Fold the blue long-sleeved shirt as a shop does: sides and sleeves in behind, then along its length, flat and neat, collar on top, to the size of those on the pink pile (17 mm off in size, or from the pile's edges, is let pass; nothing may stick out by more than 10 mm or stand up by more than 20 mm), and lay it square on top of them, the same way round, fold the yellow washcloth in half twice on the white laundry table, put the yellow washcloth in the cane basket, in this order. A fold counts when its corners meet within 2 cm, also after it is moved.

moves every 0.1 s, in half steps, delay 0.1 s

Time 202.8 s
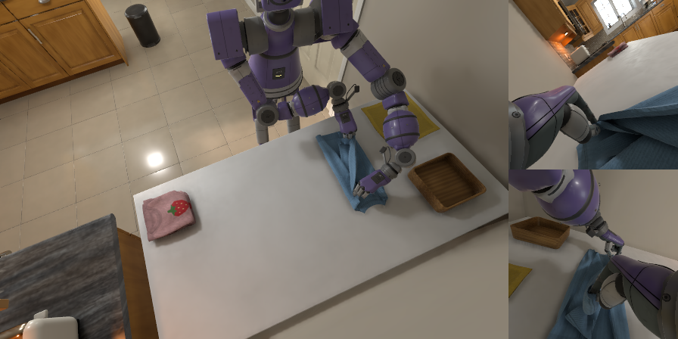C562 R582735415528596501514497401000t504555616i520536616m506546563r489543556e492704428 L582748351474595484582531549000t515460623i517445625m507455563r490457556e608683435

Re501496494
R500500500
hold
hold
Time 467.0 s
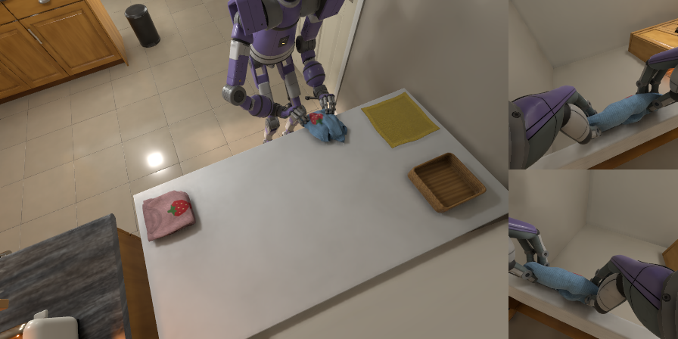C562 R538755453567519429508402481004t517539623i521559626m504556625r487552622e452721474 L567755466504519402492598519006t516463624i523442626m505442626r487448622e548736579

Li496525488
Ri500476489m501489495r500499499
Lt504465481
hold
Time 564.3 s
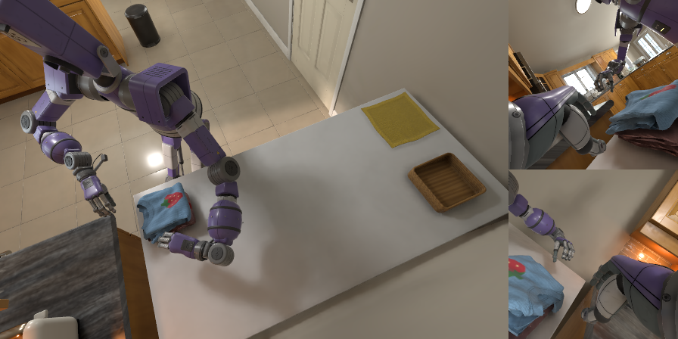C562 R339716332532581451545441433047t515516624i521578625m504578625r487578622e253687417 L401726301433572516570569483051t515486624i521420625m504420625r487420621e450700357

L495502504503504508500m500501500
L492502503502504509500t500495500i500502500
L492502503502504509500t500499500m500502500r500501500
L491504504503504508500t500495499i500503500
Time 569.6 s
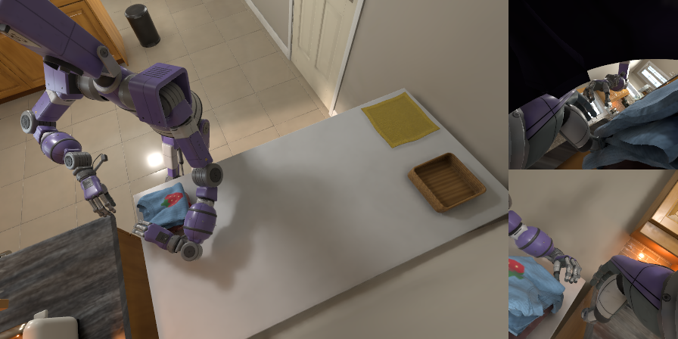C562 R339716332532581451545441433047t515516624i521578625m504578625r487578622e253687417 L369732316419550532547586482041t515482624i521425625m504425625r487424621e432713362

L498490501
L498490501
hold
hold
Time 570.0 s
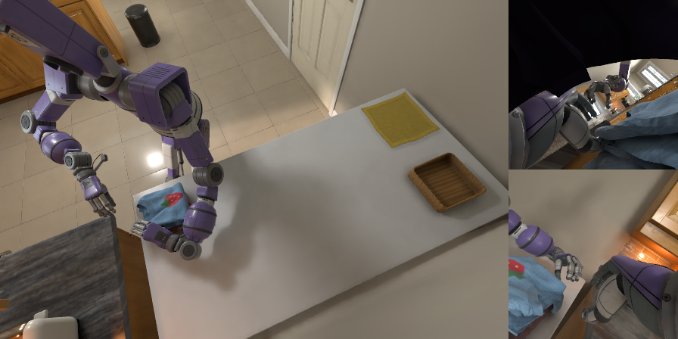C562 R339716332532581451545441433047t515516624i521578625m504578625r487578622e253687417 L369730316419550531547586482041t515481624i521425625m504425625r487424621e432713362

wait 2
L501500502501498502500t500499500r500505500
L500502503t500495500i500502500m500501500r500506500
L500504503t500498500i500501500m500502500r500501500
L501506502t500496500i500504500m500505500r500504500
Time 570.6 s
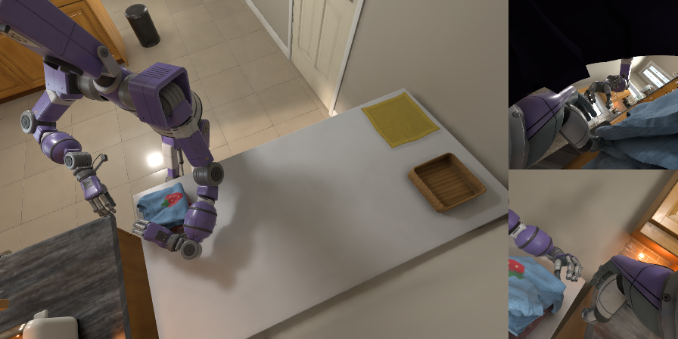C562 R339716332532581451545441433047t515516624i521578625m504578625r487578622e253687417 L369731317419549531546587483037t515479624i521426625m504426625r487429621e432713363

L503506500t500496500i500504500m500505500
L503504500m500505500r500505500
L501504502t500496500i500504500m500505500r500504500
L501506502t500496500i500504500m500505500r500505500
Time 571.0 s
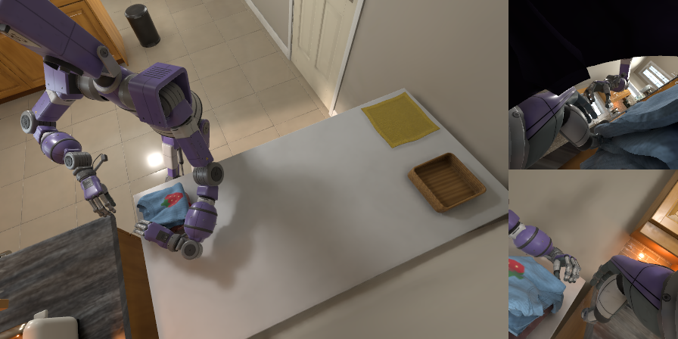C562 R339716332532581451545441433047t515516624i521578625m504578625r487578622e253687417 L369732317419549531546587483028t515475624i521431625m504432625r487433621e432713363

L501506502m500505500r500505500
L503506500t500496500i500504500m500505500r500505500
L503506500t500496500i500504500m500505500r500504500
L501504502t500496500i500506500m500505500r500505500
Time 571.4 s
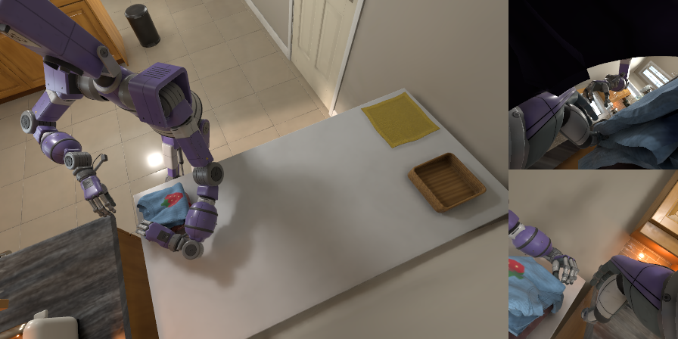C562 R339716332532581451545441433047t515516624i521578625m504578625r487578622e253687417 L370733317419549531546587483017t515470624i521436625m504439625r487439621e432714363

L503504500t500496500i500504500m500505500
L503506500t500496500i500504500m500505500r500505500
L502504499t500496500i500504500m500505500r500505500
L502504499t500496500i500504500m500505500r500505500
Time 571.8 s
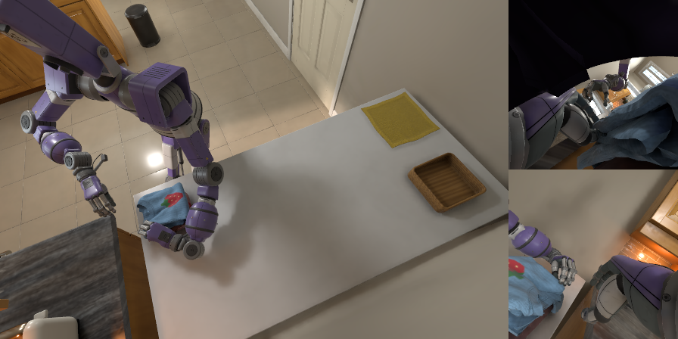C562 R339716332532581451545441433047t515516624i521578625m504578625r487578622e253687417 L370734317419549531546587483008t516466624i521441625m504444625r487444622e432714363

Lt499496500i500504500m500505500r500505500
L500500500t499495500i500504500m500505500r500505500
Lt500495500i500505500m500505500r500505500
Lt500494500i500505500m500505500r500504500
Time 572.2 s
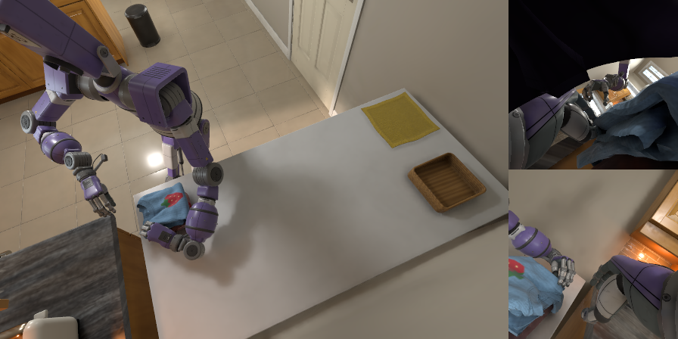C562 R339716332532581451545441433047t515516624i521578625m504578625r487578622e253687417 L370734317419549531546587483001t515463625i521445626m504449626r487450622e432713363

Lt500493499i500506499
Lt500496499i500507498
Lt500494498i500505499m500504498
Lt501487496i499506498m501506497
Lt501480493i499509496m501507496
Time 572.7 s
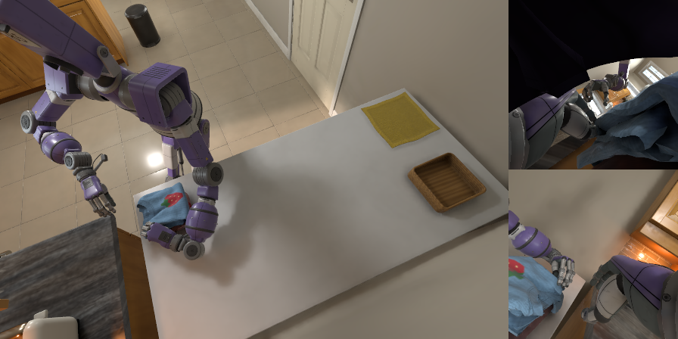C562 R339716332532581451545441433047t515516624i521578625m504578625r487578622e253687417 L370734317419549531546587483000t515464626i522447626m504451627r487453622e432713363

Lt502476491i498512495m501507496
Lt502478492
hold
hold
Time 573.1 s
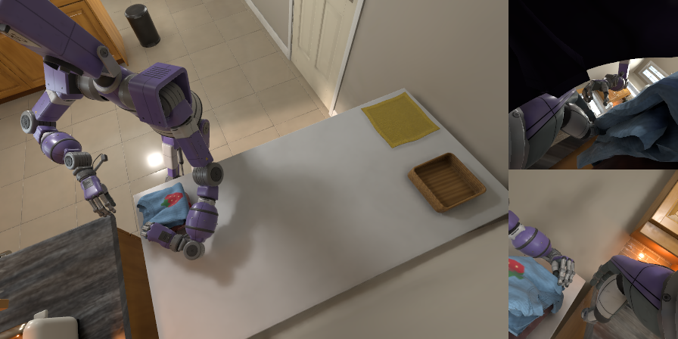C562 R339716332532581451545441433047t515516624i521578625m504578625r487578622e253687417 L370734317419549531546587483000t513459625i520445627m504454625r487453622e432713363

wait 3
L501496502
L503490500499498498500
L504486502
L504486502500498497500
L504484502500498497500
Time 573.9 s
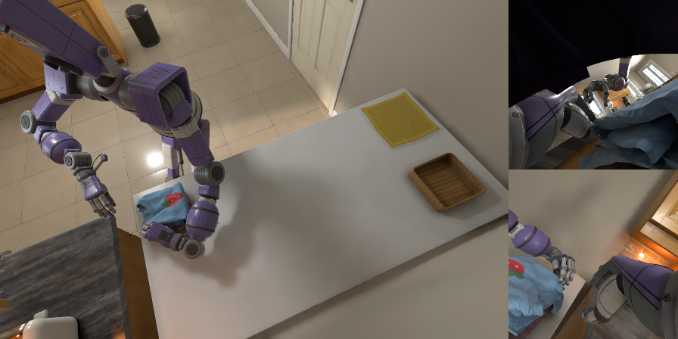C562 R339716332532581451545441433047t515516624i521578625m504578625r487578622e253687417 L371732317419551530548586483000t513459625i520445627m504454625r487453622e434714364

L505482504499498498500
L508482504499498498500
L508482504498498497500
L508482504498496497500
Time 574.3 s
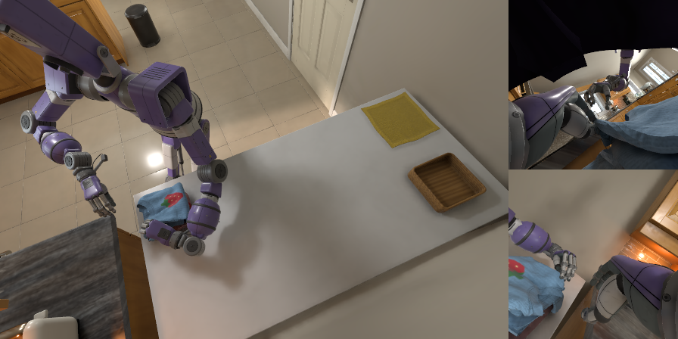C562 R339716332532581451545441433047t515516624i521578625m504578625r487578622e253687417 L372728318420552528549585483000t513459625i520445627m504454625r487453622e437714366

L509482506500494497500
L511482504500496497500
L511484504499496498500
L512484506499496498500
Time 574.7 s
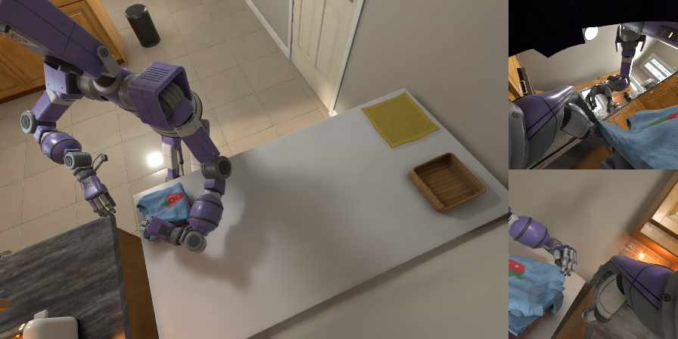C562 R339716332532581451545441433047t515516624i521578625m504578625r487578622e253687417 L374724319420555525552584484000t513459625i520446627m504454625r487453622e441713370

L510486507500496497500
L510488507499496498500
L512488506499496498500
L509490506
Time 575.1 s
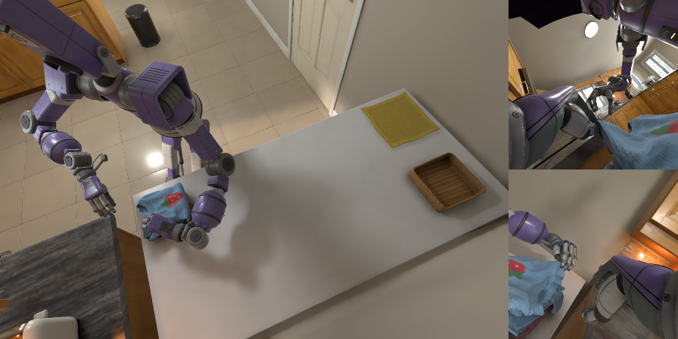C562 R339716332532581451545441433047t515516624i521578625m504578625r487578622e253687417 L377721320420556522554583485000t513459625i520446627m504454625r487453622e444713373

L508494504500498497500
L504496502e512494503
hold
hold
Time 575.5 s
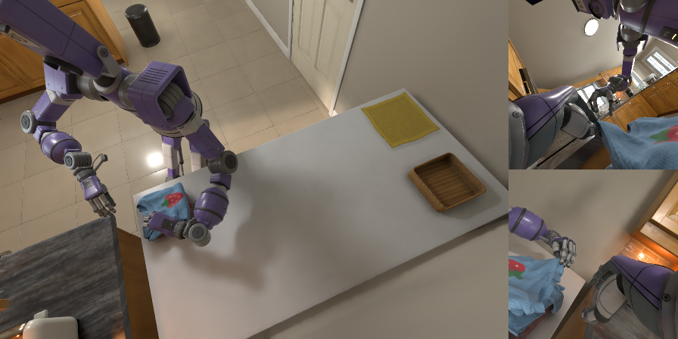C562 R339716332532581451545441433047t515516624i521578625m504578625r487578622e253687417 L378720321421558521556582485000t513459625i520446627m504454625r487453622e447712374

hold
hold
R502500496503500500500 L501500502
R504500495507502502500i500499500m500499500
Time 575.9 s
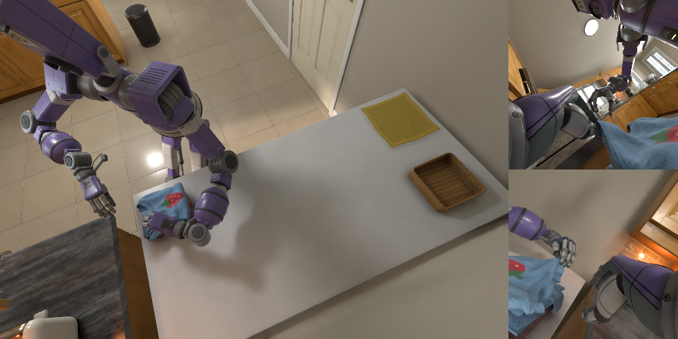C562 R339716332532581451545442432047t515516624i521578625m504578625r487578622e253686416 L378720321421557521555582485000t513459625i520446627m504454625r487453622e447712374

R506500491508502504500 L504498502499498498500
R506498488508502504500t500501500i500501500m500499500r500499500 L505498504
R508498487511504504500i500499500 L505498506
R509500486511504504500i500500501 L505498506500498500500
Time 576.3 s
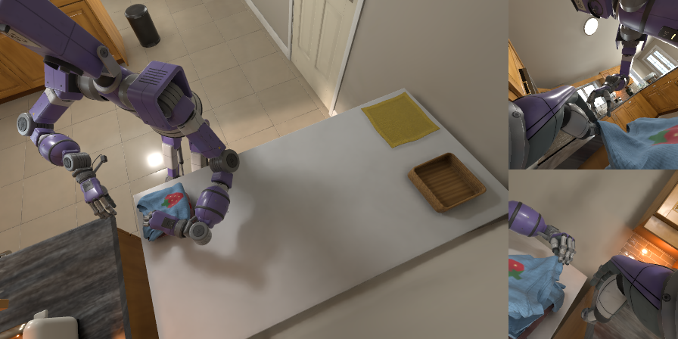C562 R341716330528586457545448427046t515516624i521577625m504577625r487577622e253684410 L379720322421558520556581486000t513459625i520446627m504454625r487453622e448712375

R511500484512504506500t501505500i500497500m500499500r500499500 L506498505
R512502483515504506500t500501500i500499500r500499500 L508498507499498498500
R515502483514504505500t500501500m500499500 L506498508499498498500
R517502482514504505500i500499500r500499500 L506498508
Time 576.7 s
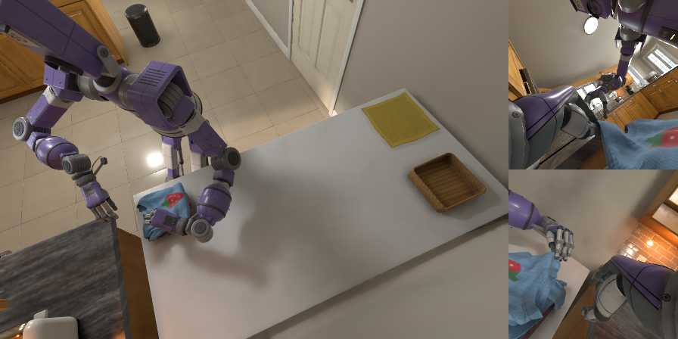C562 R343717327524591465545458421042t515519624i521576625m504576625r487576622e256682402 L380719323421559519557581486000t513459625i520446626m504454625r487453622e449712377

R517502482515506506500i500499500m500499500r500499500 L508498507502498499500
R518502481515506506500m500499500r500498500e521482451 L508496507500496497500
R518504481516504505500t500505500i500498500m500499500r500499500 L506496508
R518506481516504505500t500501500i500499500m500498500r500499500 L506498508500498500500
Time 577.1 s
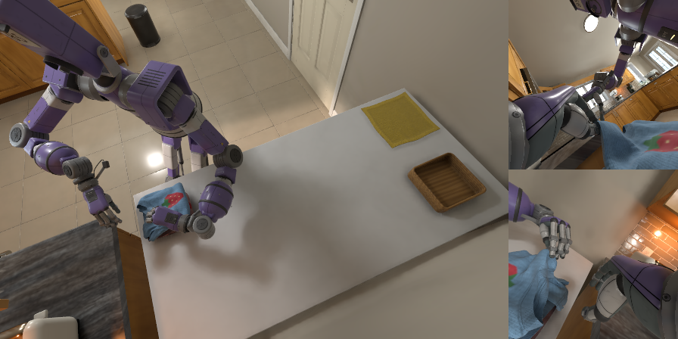C562 R347718323518595475543469415041t515519624i521574625m504575625r488575622e261679391 L382719325422560517558580487000t513459625i520446626m504454625r487453622e451711380

R518508481515506506500t500505499i500497499 L506498508500498500500
R521510481515504506500t500500499i500499500m499500500r500499500 L506498508499498498500
R524514482516504505500t500499500m500499500 L508498507499498498500
R523518485515504503500i500502500m501500500r500499500 L508498507500498500500
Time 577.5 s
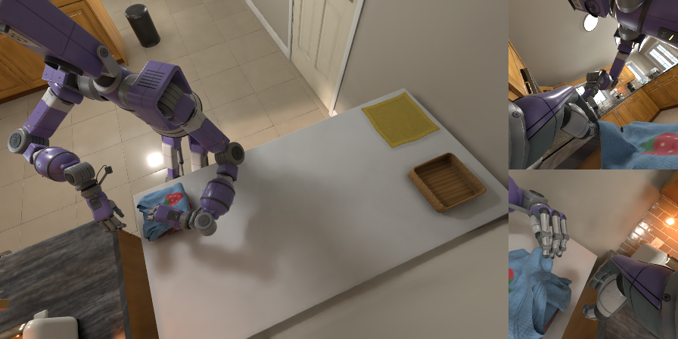C562 R351720319514598486541482411037t515522624i521573625m504574625r488574622e267677383 L383718327422561515559580488000t513459625i520446626m504454625r487453622e453711382

R523520485512504503500t500503500i500499500m500499500r500499500 L506498508502498499500
R522522486511504504500t500501500i500499500m500499500r500499500 L505498506499498498500
R520522487511504504500t500504500i500497500 L504498505499498498500
R520520487510504503500t500499500i500500501 L505498504
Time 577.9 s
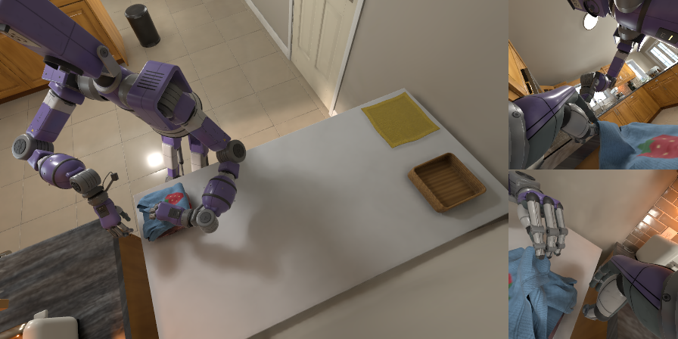C562 R356725317511599495539492408035t515523624i521572625m504573625r488573622e274678377 L384718328422561514560579489000t513459625i520446626m504454625r487453622e454711385

R517518489508502501500i500501500 L505498504500498500500
R514514492507502502500i500501500
R509508496 L500500503
hold
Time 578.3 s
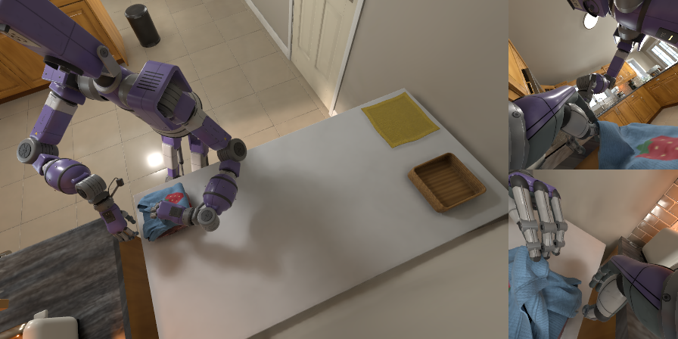C562 R359728315509600500538497407036t515522624i521572625m504572625r488573622e279679374 L385718328422561513560579489000t513459625i520446626m504454625r487453622e455711386

hold
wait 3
R500502500r500499500
R501504502t500501500i500499500m500499500r500498500
R502506503t500505500i500497500
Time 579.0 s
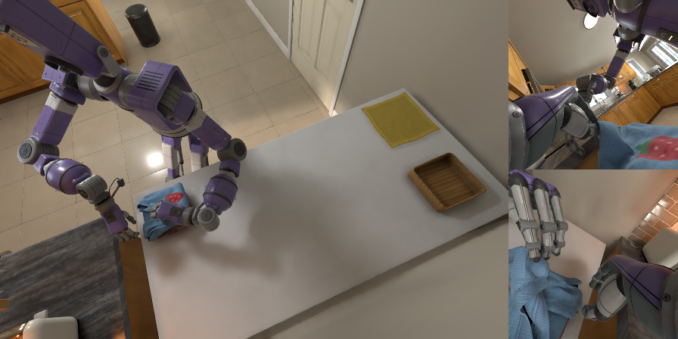C562 R359729315509600500537497407035t515522624i521572625m504572625r488572622e279679374 L385718329422561513560579489000t513459625i520446626m504454625r487453622e455711386

R505508504498500501500t500501500i500498500m500498500r500498500
R505510504500500503500t500505500i500497500r500499500
R505514504500500503500t501511497i500493498m500496499r500498500
R505514504498500504500t500501500i500499500m500499500
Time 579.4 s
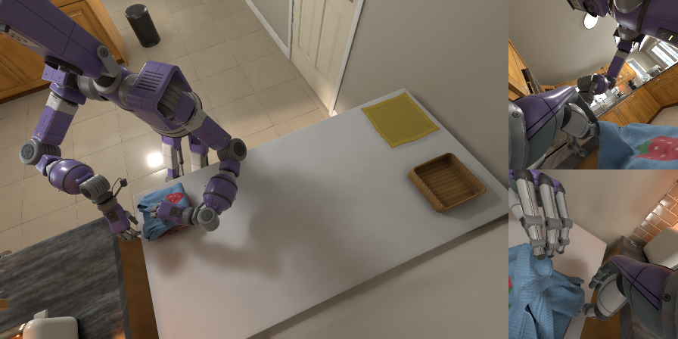C562 R360731316507600499537497407022t516530623i521566624m504569625r488570622e280681374 L385718329422561513560579489000t513459625i520446626m504454625r487453622e455711386

R505516504t500505499i500496499m500498499r500498500
R505514504500500503500t499495502i500502501m500499501e505502496
R504514502500500503500t500501500i500499500m500499500r500499500e505500496
R504514502498500501500t500496501i500502501
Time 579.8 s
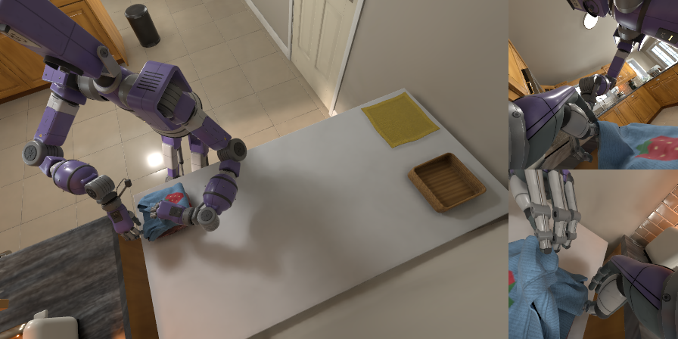C562 R361734316505600499538497407024t515528624i521566625m504568625r488568621e281682373 L385718329422561513560579489000t513459625i520446626m504454625r487453622e455711386

R504514502t500498500i500501500m500499500r500499500
R503512500
R503510500
R501508502
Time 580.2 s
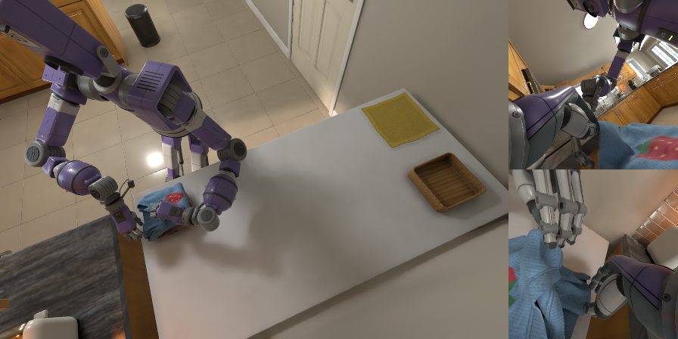C562 R362737317505600498538496407026t515527624i521567625m504567625r488567621e282683374 L385718329422561513560579489000t513459625i520446626m504454625r487453622e455711386

R500508500
R500504500
hold
hold
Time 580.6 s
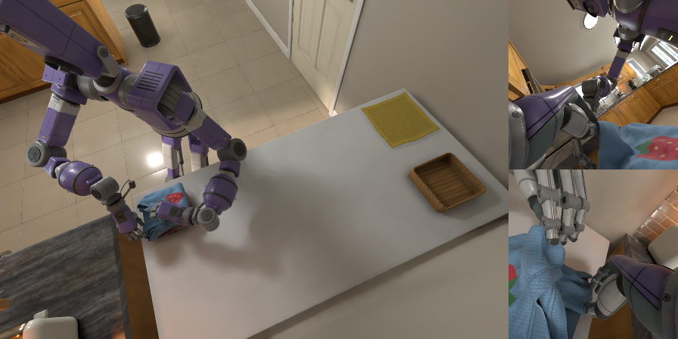C562 R362738317505600498538496407026t515526624i521567625m504567625r488567621e283684374 L385718329422561513560579489000t513459625i520446626m504454625r487453622e455711386

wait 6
R503502500
R506504501
R507504502
R507502502
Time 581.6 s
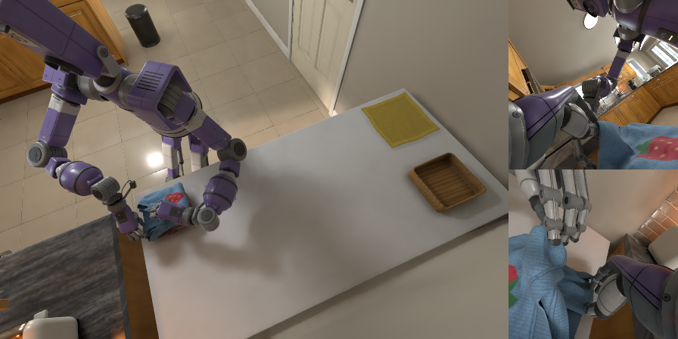C562 R363738317505600498538496407026t515526624i521567625m504567625r488567621e283684374 L385718329422561513560579489000t513459625i520446626m504454625r487453622e455711386

R508500504
R508500504501500502500
R508500504
R508500504
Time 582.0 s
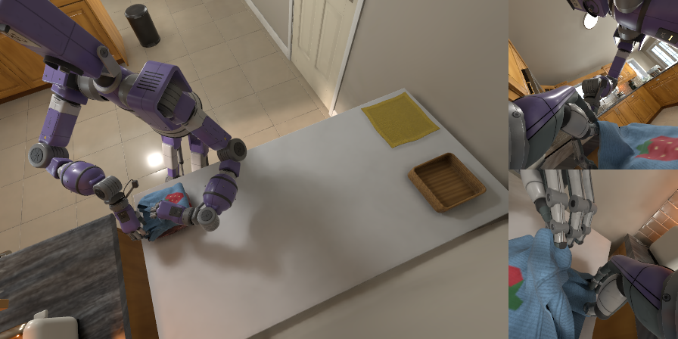C562 R365738318504600499538497407026t515526624i521567625m504567625r488567621e285685373 L385718329422561513560579489000t513459625i520446626m504454625r487453622e455711386

R510500503
R510500503t500503500i500499500m500499500r500496500
R508500504t501509498i500496499m500498499r500495500
R509500506t501514497i500493499m500496499
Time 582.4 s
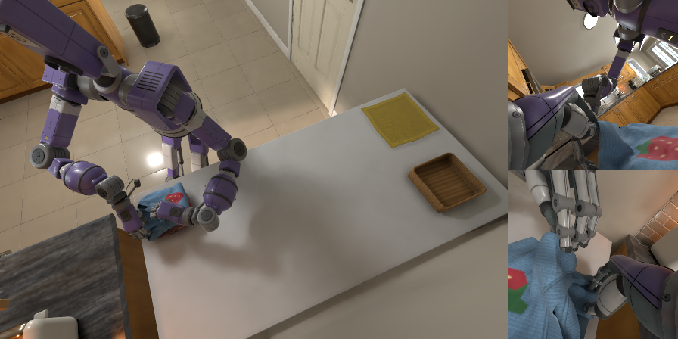C562 R367738318504600499538497407022t515529624i521566625m504566625r488564622e286685373 L385718329422561513560579489000t513459625i520446626m504454625r487453622e455711386

R510500503t501510497r500497500
R507500502t499493502i500503501m500502501r500504500
R504500502r500505500
hold
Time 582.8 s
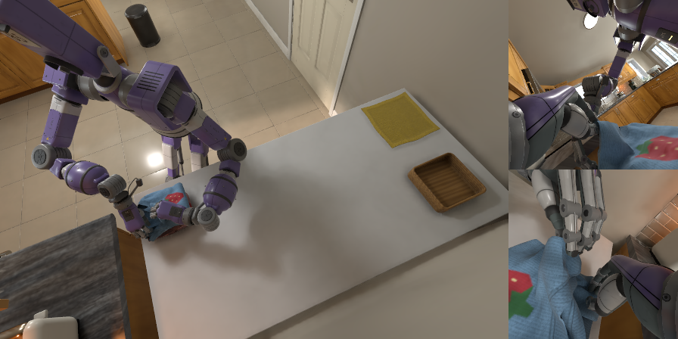C562 R368738319504600499538497407022t515529624i521566625m504566625r488566621e287686373 L385718329422561513560579489000t513459625i520446626m504454625r487453622e455711386

hold
Rt500498500
hold
R496496498
R493494498
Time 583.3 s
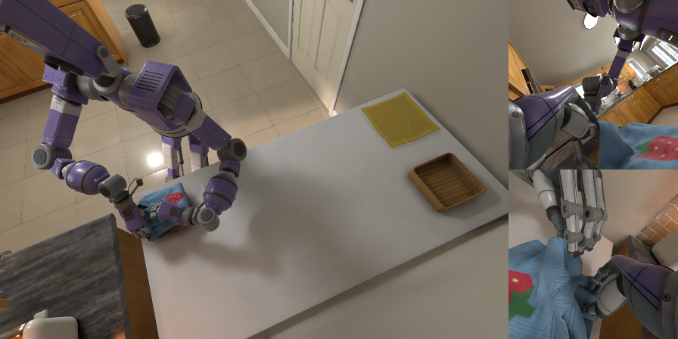C562 R368738319504600499538497407025t515527624i521566625m504567625r488567621e287686373 L385718329422561513560579489000t513459625i520446626m504454625r487453622e455711386

R492494496497500500500
R489494496
R486496495
R486500495
